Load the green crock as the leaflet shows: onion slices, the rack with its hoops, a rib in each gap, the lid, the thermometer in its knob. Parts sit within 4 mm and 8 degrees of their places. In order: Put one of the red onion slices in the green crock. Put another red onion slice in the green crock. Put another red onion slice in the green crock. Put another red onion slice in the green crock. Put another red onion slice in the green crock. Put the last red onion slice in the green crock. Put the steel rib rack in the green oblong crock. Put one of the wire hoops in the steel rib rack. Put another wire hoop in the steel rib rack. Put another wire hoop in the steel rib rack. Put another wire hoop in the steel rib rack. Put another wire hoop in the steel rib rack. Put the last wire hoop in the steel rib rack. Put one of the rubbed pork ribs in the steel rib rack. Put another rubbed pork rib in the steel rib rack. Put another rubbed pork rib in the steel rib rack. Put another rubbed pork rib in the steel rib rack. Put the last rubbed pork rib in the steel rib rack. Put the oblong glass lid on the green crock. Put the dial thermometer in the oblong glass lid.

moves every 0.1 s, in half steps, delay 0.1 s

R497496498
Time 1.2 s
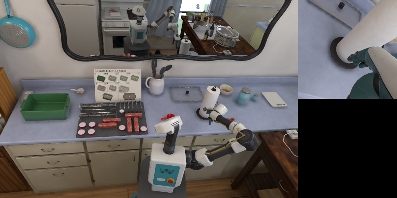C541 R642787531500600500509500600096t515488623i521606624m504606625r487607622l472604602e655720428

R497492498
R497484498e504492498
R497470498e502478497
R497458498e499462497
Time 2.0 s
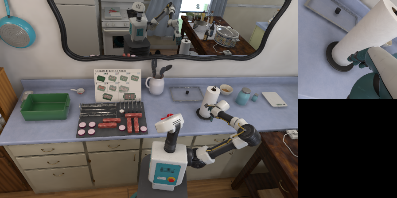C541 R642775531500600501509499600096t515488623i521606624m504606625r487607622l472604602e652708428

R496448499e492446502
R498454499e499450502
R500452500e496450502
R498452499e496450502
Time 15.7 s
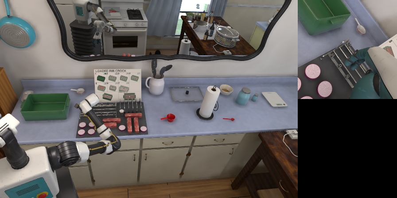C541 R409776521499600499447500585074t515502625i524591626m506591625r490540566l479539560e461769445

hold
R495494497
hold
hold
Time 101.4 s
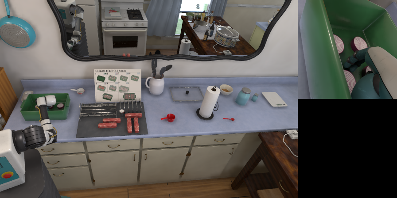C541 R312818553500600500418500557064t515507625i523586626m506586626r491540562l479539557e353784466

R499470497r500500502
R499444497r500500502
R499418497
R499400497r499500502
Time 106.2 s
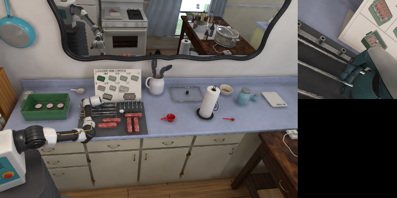C541 R416815568499600499501501600005t515536624i524556625m506557626r490540566l478539559e418768463

Rt500503501i500496500m500502500
Rt500503500
Rt500504500i500499500
Rt500503499i499497499m500497499
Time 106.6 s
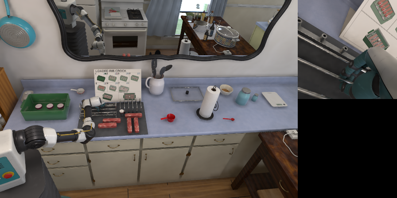C541 R416816568500600500501500600000t515540625i524553626m506557625r490540566l478539559e418768463

Rt501507497i499494498m500495498r500500498l501500498
R498492499t501510495i498493497m500494497r500500497
R498478499t501510496r500500497l501500497
R497454498i498493498r500500497
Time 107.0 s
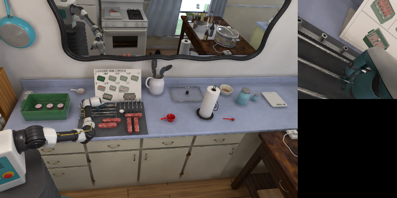C541 R416816568500600499501501600000t515542624i524551626m506553624r490540564l479539558e418768463

R498418499r500500497l501500498
R498394496i498493497r500500497l500500498
R488376496t502510497r500500497l500500498
R472378495
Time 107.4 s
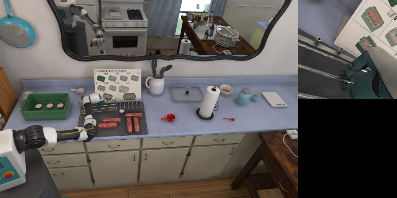C541 R416804568500600500501500600000t514542623i524551626m506553624r490540561l479539555e422762463

R440400495r500501497l500501498
R409432495
R385464494
R375482494m499496499r500501499l500501499
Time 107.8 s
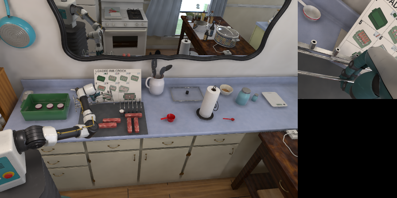C541 R403785567500600500501500600000t514543623i523551625m506554624r490541557l478540552e417762468

R371492493
R375492494
R375492494500502500500m500496498r499501499l500501499
R376492492
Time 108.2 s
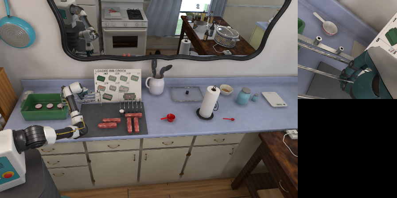C541 R382784567500600500501500600000t514543624i523551625m506553625r490542557l478541552e400772473

R375492491
R375492491
R375492491
R375492491
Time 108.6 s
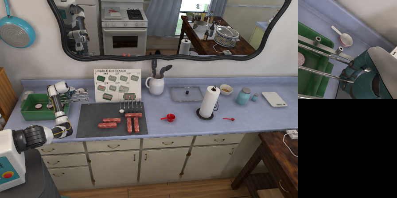C541 R354783566500600500502500600000t514543624i523551625m506553624r490542556l478542551e367777476

R376492492
R378492494
R376494492
R379492492
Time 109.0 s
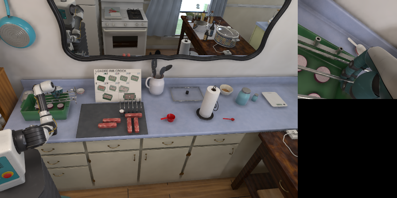C541 R333783565500600499502501600000t514543624i523551625m506553624r490542556l478542551e350775474

R398492493
R424492494
R459494496
R483494496
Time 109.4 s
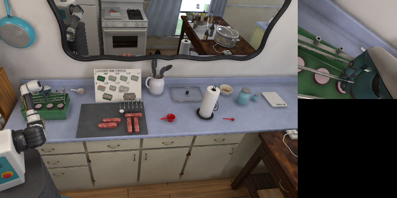C541 R311783564500600499502501600000t514543624i523551625m506553624r490542556l478542551e333769472

R499494497
hold
hold
hold
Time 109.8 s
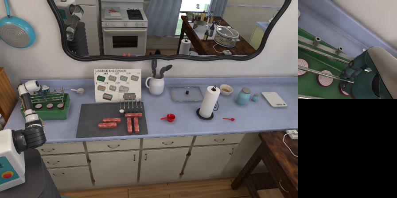C541 R310783564500600500502500600000t514543624i523551625m506553624r490542556l478542551e333769472

hold
hold
R501494496
hold
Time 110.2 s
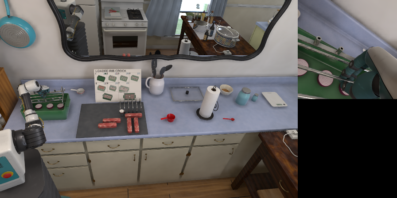C541 R310783564500600500502500600000t514543624i523551625m506553624r490542556l478542551e333769472

hold
hold
R501496496502506501500
R499496494501510503500
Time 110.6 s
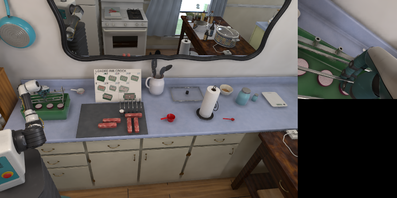C541 R310783564500600500502500600000t514543624i523551625m506553624r490542556l478542551e333769472

R499498494501514503500
R499498494501514503500
R499500494501514503500t503509497i499494498m500495497r500501500
R498498496501512503500
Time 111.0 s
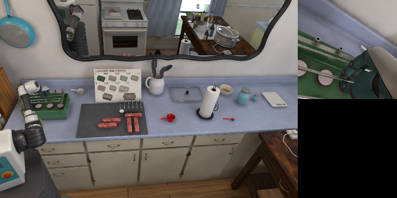C541 R311784564498600500510500599000t514543624i523551625m506553624r490542556l478542551e332770471

hold
R499494497
hold
hold
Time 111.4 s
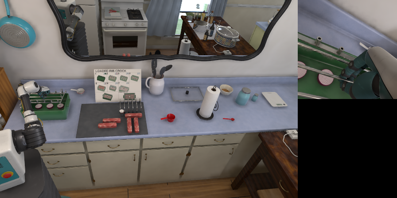C541 R310784564497600500515500599000t515542624i524551626m507552624r490543556l478542551e332770471

R501508496499498502500
R501522496
R501536496499498502500
R499536497
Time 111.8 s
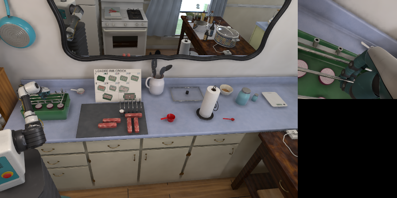C541 R311787563496600499515501599000t515542624i524551626m507552624r490543556l478542551e333771470

R499538497500498500500
R499532497
R498516496
hold
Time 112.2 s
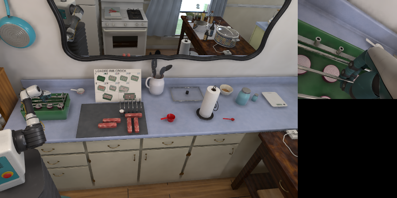C541 R311795564496600499513501599000t515542624i524551626m507552624r490543556l478542551e334774468

hold
R499494497
R499494497
R499506497
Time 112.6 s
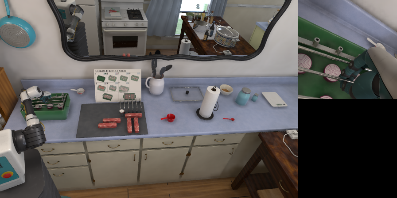C541 R310796563496600499513501599000t515542624i524551626m507552624r490543556l478542551e334774468

R499526497501500503500
R499550497499502504500
R502562497500502507500
R502560497
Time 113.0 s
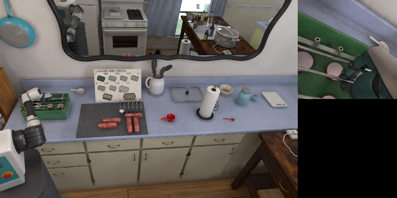C541 R310802564494600499514502599000t515542624i524551626m507552624r490543556l478542551e336776467

R502554497501500506500
R499542497
R499530497
R498512496
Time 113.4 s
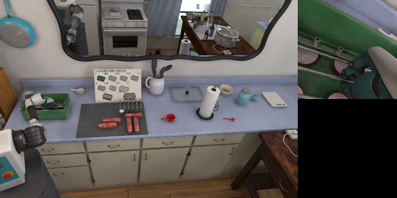C541 R311814564491600499514503599000t515542624i524551626m507552624r490543556l478542551e338779465

R498502496
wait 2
R499498497t502507498i498494498m499497499
R498496499t501502499i499498499m500499499
Rt500499500i500501500m500501500
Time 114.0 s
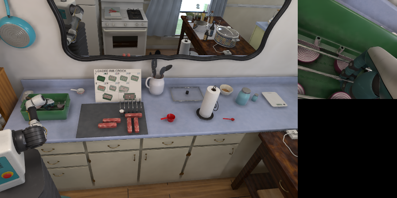C541 R311817564490600499514502599000t515542624i524551626m506552624r490543556l478542551e338779464

R500494500t500497500i500504500m501504500
R500488500t500496500i500505500
R501482498m500502500
R499476497
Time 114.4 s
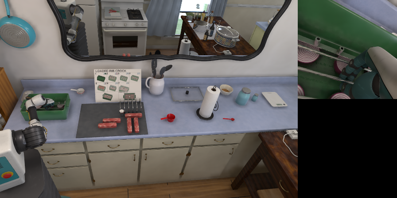C541 R311816564490600499514502599001t515539624i524554625m507555624r490543556l478542551e338779465

R499470497
R498458496m500497499
R498446496
R498422496i500502500m500501500r500498503l501498502
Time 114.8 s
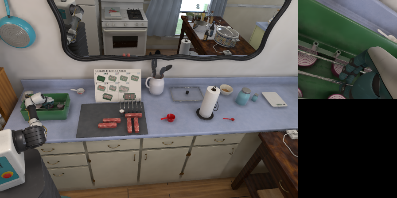C541 R311811564490600499514502599004t515537624i524556626m507556624r490543556l478542551e338778465

R499404497t500499500m500502501r500497504l500499502
R499398494503490499500m499502501r500498506l500499504
R499408494504478501500m499502501l500499503
R501440496506468499500l501498504
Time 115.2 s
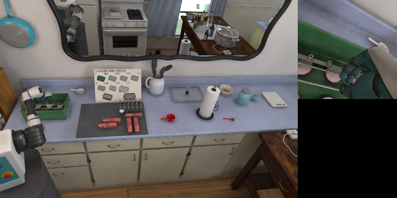C541 R310795564490600500512501599006t515536624i524558626m507557624r490540560l478541553e336775468

R499468497507464500500r500500502l501499503
R499492494507462500500r500500502l501500504
R499496497509462501500r500500502l500500502
R499496497510462500500r500500502l500500502
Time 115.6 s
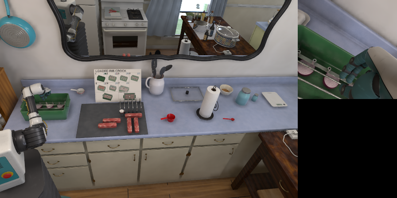C541 R310787563490600502489497599007t515536624i524558626m506558625r490540564l479539558e339775470

R499498497510460500500
R499496494507462500500
R501496496507462500500
R499496497509462501500
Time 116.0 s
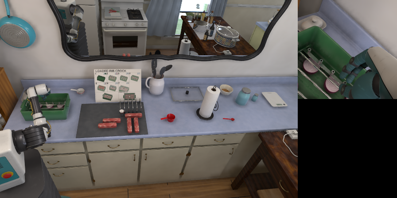C541 R310787563490599505463491592007t515536624i524558626m506558625r490540566l478539560e344777471

R499498497509462501500
R499496497506468502500
R501496496504478501500
R498496496503488499500
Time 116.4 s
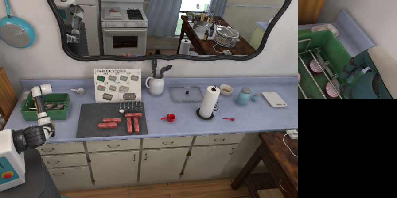C541 R311787564488599508441487580007t515536624i524558626m506558625r490540566l478539560e350777473

hold
hold
R499496497
hold
B500499500
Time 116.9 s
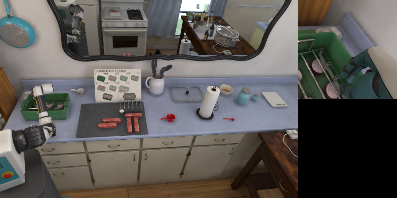C541 R310787563488599508437486577007t515536624i524558626m506558625r490540566l478539560e351777473

B499496501
B497492502
B495487503
B493483504
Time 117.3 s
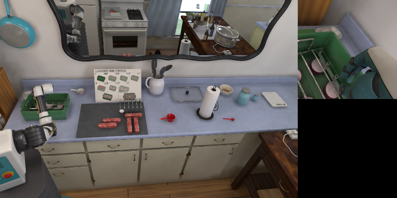C541 R312787564488599508437486576007t515536624i524558626m506558625r490540566l478539560e354777474

B492479505
B491475506
B489471507
B488468507
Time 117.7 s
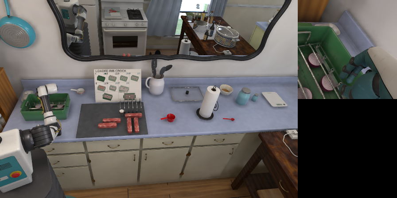C541 R318787564487599508436486576007t515536624i524558626m506558625r490540566l478539560e361777475

B487464508
B486461509
B484458509
B484456510
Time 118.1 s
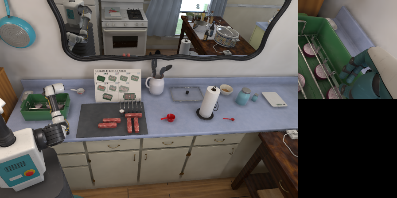C541 R330787566487599508434486574007t515536624i524558626m506558625r490540566l478539560e374777477

B483455510
B483454510
B482452511
B483452511
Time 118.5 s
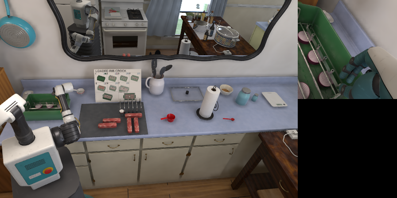C541 R345787568487599507432486572007t515536624i524558626m506558625r490540566l478539560e392777481

B482452511
B483453511
B483453511
B483454510
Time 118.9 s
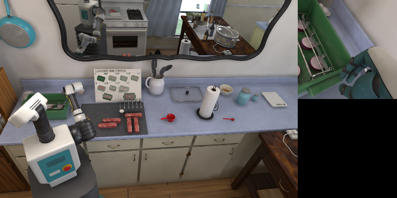C541 R361787571487599507430486570007t515536624i524558626m506558625r490540566l478539560e410777486

B483455510
B484458509
B485460509
B486462509
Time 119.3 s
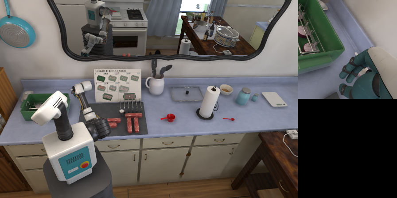C541 R376787575486599506428486568007t515536624i524558626m506558625r490540566l478539560e427777490

B488466508
B489469507
B490472506
B491476506
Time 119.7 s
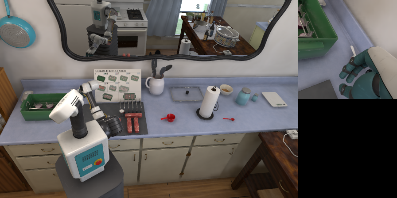C541 R388787578486599506426486566007t515536624i524558626m506558625r490540566l478539560e443777495

B492480505
B494485503
B496489502
B498494501
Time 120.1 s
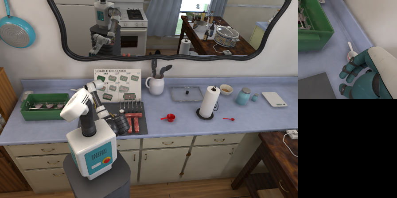C541 R394787579486599506425486565007t515536624i524558626m506558625r490540566l478539560e449777497

hold
hold
hold
hold
